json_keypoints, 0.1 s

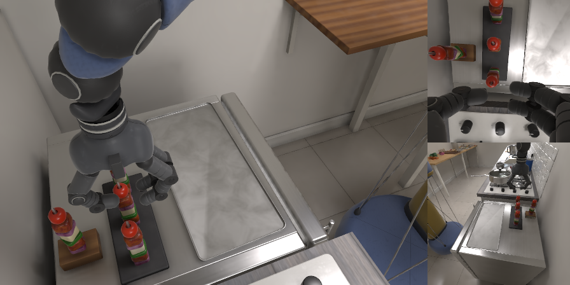R 1012 20 1063, 1 0 -100, -100 -4 -1, 30, tips 0 -28 159, 15 25 160, -15 25 160. Camera 971 362 1548, -20 -64 -74, -95 31 -1
{"arm": {"points": [1011.0, 20.4, 1183.4, 1037.3, 21.2, 1063.6, 987.2, 19.1, 1063.1], "thumb": [0.0, -27.6, 158.8], "index": [15.2, 25.0, 159.8], "middle": [-15.2, 25.1, 160.0]}}

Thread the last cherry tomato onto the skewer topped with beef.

{"arm": {"points": [975.3, 1.1, 1201.5, 1000.7, 2.4, 1081.6, 950.6, 0.2, 1081.4], "thumb": [0.0, -27.2, 158.8], "index": [15.2, 25.3, 159.7], "middle": [-15.2, 25.2, 159.9]}}
